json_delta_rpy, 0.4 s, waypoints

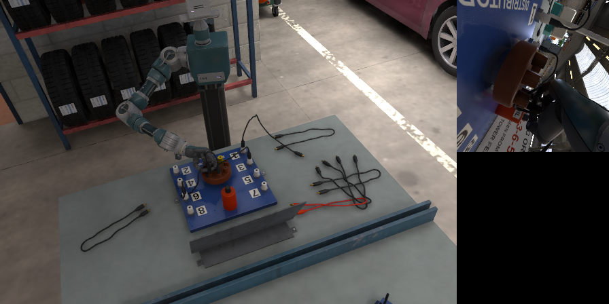R 650 -5 93, 89 34 -30, -35 94 0, 1, tips 17 37 105, 20 62 108, 6 45 63, -10 43 56, -22 41 51. Base. Camera 1822 138 1283, -73 -3 -68, 4 100 -9

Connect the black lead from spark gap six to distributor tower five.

{"arm": {"position": {"x": 1.2, "y": -5.4, "z": -12.1}, "rotation": {"roll": -0.8, "pitch": 0.3, "yaw": -0.2}, "thumb": {"thumb_x": 4.2, "thumb_y": 13.6, "thumb_z": -7.2}, "index": {"index_x": 0.7, "index_y": -17.2, "index_z": -9.0}, "middle": {"middle_x": 0.0, "middle_y": -0.9, "middle_z": -0.1}, "ring": {"ring_x": 0.6, "ring_y": -1.3, "ring_z": 0.3}, "little": {"little_x": 0.8, "little_y": -1.0, "little_z": 0.9}}, "base": {"forward": -0.1, "left": 0.1, "turn_left": 0.0}}
